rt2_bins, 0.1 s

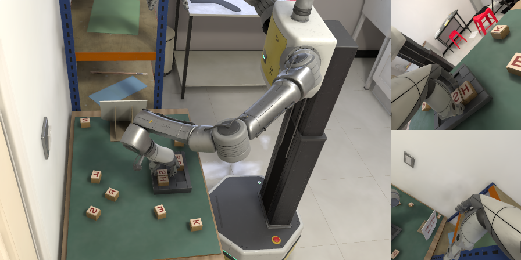R 537 2 567, 0 0 -100, 100 0 0, 104, tips 9 -10 133, 25 112 135, 7 113 135, -11 113 131. L 548 311 56, 2 -21 -98, 100 5 1, 33, tips 14 -25 134, 25 -74 135, 7 -75 135, -11 -47 60. Base. Camera 665 1360 1223, -15 -73 -66, -99 11 10

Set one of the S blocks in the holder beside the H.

0 128 128 128 128 128 128 0 128 128 128 128 128 128 128 128 128 128 128 128 128 128 128 128 128 128 209 128 128 128 128 128 128 128 128 128 128 128 128 128 128 128
